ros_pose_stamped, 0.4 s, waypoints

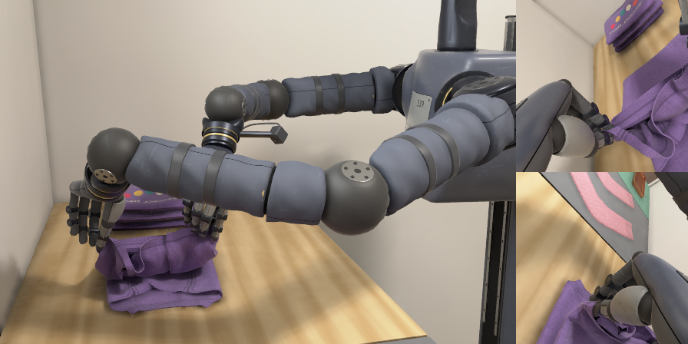R 516 202 905, 25 3 -97, -8 100 1, 0, tips 13 41 126, 22 53 126, 1 50 127, -13 47 122, -28 49 110. L 691 234 906, 25 -18 -95, -26 93 -25, 0, tips 14 -40 125, 21 -52 126, 4 -50 127, -13 -47 122, -28 -49 110. Base. Camera 466 1143 1226, -3 -97 -23, -100 3 -2
right_pose: {position: {x: 0.5165, y: 0.2024, z: 0.9048}, orientation: {x: -0.038, y: 0.991, z: 0.009, w: 0.128}}
right_gripper: {position: 0.0000}
right_thumb: {thumb_x: 0.0133, thumb_y: 0.0406, thumb_z: 0.1259}
right_index: {index_x: 0.0218, index_y: 0.0528, index_z: 0.1264}
right_middle: {middle_x: 0.0012, middle_y: 0.0504, middle_z: 0.1273}
right_ring: {ring_x: -0.0127, ring_y: 0.0470, ring_z: 0.1217}
right_little: {little_x: -0.0276, little_y: 0.0489, little_z: 0.1095}
left_pose: {position: {x: 0.6910, y: 0.2344, z: 0.9064}, orientation: {x: -0.147, y: 0.977, z: -0.109, w: 0.109}}
left_gripper: {position: 0.0000}
left_thumb: {thumb_x: 0.0138, thumb_y: -0.0401, thumb_z: 0.1251}
left_index: {index_x: 0.0206, index_y: -0.0523, index_z: 0.1262}
left_middle: {middle_x: 0.0036, middle_y: -0.0497, middle_z: 0.1271}
left_ring: {ring_x: -0.0127, ring_y: -0.0468, ring_z: 0.1218}
left_little: {little_x: -0.0277, little_y: -0.0493, little_z: 0.1095}
base: {forward: 0.0000, left: 0.0000, turn_left: 0.000}

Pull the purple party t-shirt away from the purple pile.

right_pose: {position: {x: 0.5149, y: 0.2095, z: 0.8912}, orientation: {x: -0.037, y: 0.991, z: 0.007, w: 0.128}}
right_thumb: {thumb_x: 0.0189, thumb_y: 0.0812, thumb_z: 0.1064}
right_index: {index_x: 0.0185, index_y: 0.0309, index_z: 0.1164}
right_middle: {middle_x: 0.0055, middle_y: 0.0376, middle_z: 0.1204}
right_ring: {ring_x: -0.0127, ring_y: 0.0473, ring_z: 0.1217}
right_little: {little_x: -0.0277, little_y: 0.0493, little_z: 0.1095}
left_pose: {position: {x: 0.6896, y: 0.2423, z: 0.8927}, orientation: {x: -0.147, y: 0.977, z: -0.109, w: 0.109}}
left_gripper: {position: 0.0002}
left_thumb: {thumb_x: 0.0168, thumb_y: -0.0588, thumb_z: 0.1189}
left_index: {index_x: 0.0197, index_y: -0.0413, index_z: 0.1222}
left_middle: {middle_x: 0.0049, middle_y: -0.0421, middle_z: 0.1234}
left_little: {little_x: -0.0275, little_y: -0.0497, little_z: 0.1095}
